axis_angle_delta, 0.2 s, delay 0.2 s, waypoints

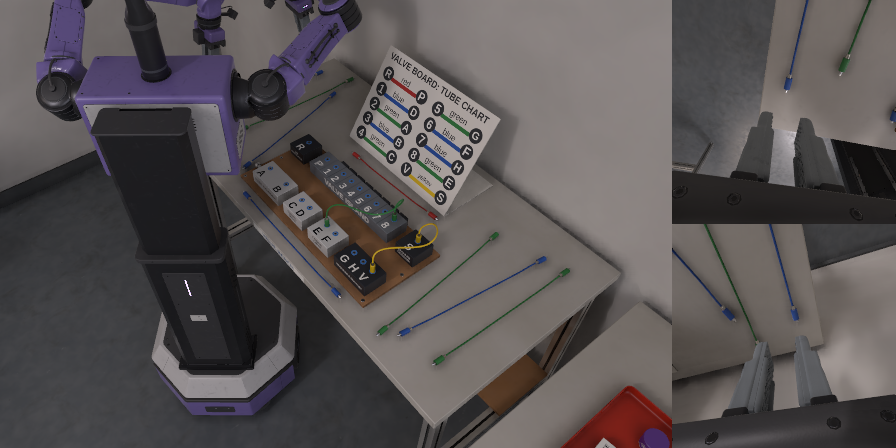R 603 -301 1021, 8 -13 -99, 85 53 0, 23. L 421 -31 1020, -9 12 -99, -78 -63 -1, 23. Base. Camera -1092 -435 2045, 65 2 -76, 1 -100 -2

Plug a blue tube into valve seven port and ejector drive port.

right position: 3.7 -2.7 -9.3; rotation: -0.76 -0.52 0.39 11.6
left position: -2.0 1.5 -9.3; rotation: 0.76 0.64 -0.09 10.7
base: 0.0 0.0 0.0
